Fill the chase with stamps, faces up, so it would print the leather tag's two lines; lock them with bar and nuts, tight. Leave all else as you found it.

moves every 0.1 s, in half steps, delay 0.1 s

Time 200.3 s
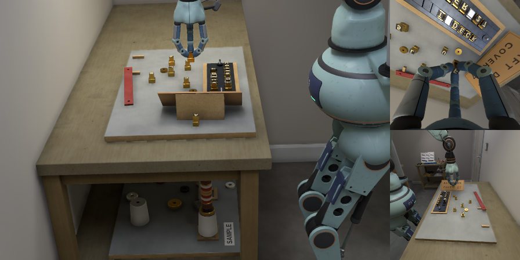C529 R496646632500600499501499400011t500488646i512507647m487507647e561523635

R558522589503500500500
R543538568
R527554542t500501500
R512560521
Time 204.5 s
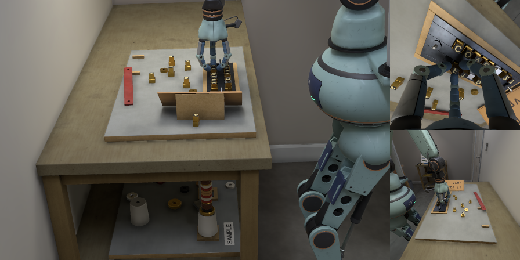C529 R509668651500600500501500400021t500483646i517509647m483509647e552530643

R500496500t500499500m500501500
hold
hold
hold
R500488500
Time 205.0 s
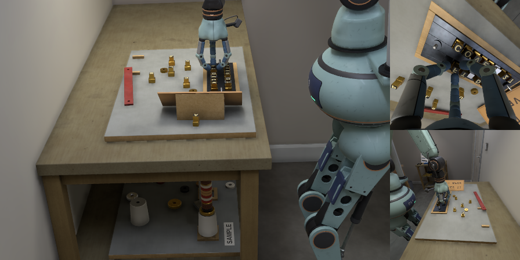C529 R509667651500600500501500400022t500481647i517509647m483509647e552530642

R500472500
R500450500
R500434500
R499432493500496500500
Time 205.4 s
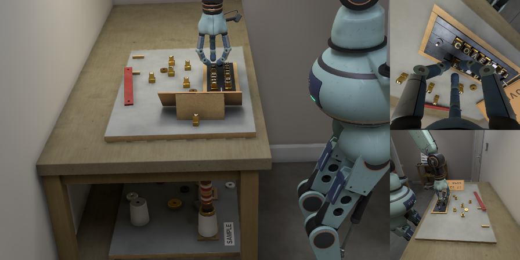C529 R509659651500600500501500400022t500481647i517509647m483509647e559525641

R498444481502492499500
R490466456506482498500
R484486430509472495500
R480498407511462494500
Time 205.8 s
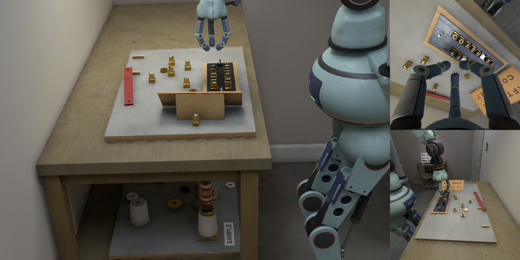C529 R507649645500600503510503401022t500481647i517509647m483509647e564522636

R478502391512454493500
R477500381512450490500
R477500381513450487500
R476502380511452485500
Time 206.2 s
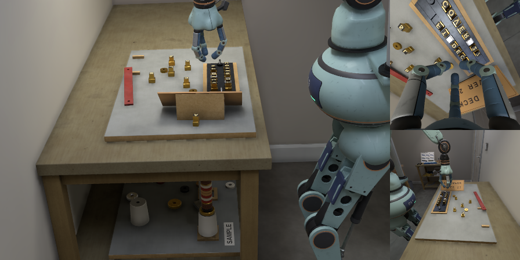C529 R503649622505599514544510411022t500481647i517509647m483509647e558526624

R476502380510452487500
R476500383509450485500
R477500384510452484500
R478502386509454482500
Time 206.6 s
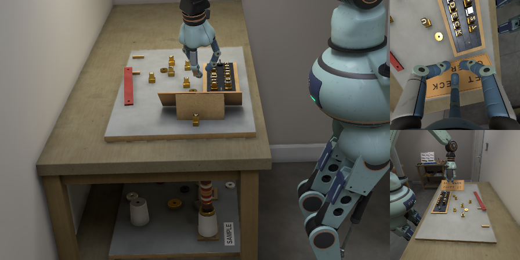C529 R497649597509597525574510434022t500481647i517509647m483509647e551534609

R478504391509456482500
R483508413506464485500
R488516435504474489500
R493530464502486493500
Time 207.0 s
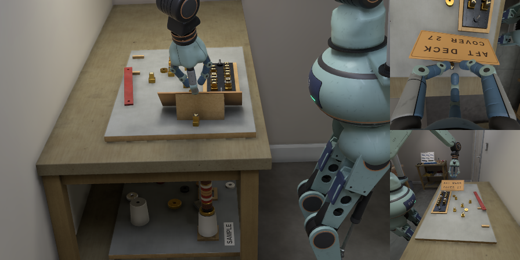C529 R493650577512594533590504457022t500481647i517509647m483509647e546544597

R497542484500494497500
R499548496
R499548498
R500534500
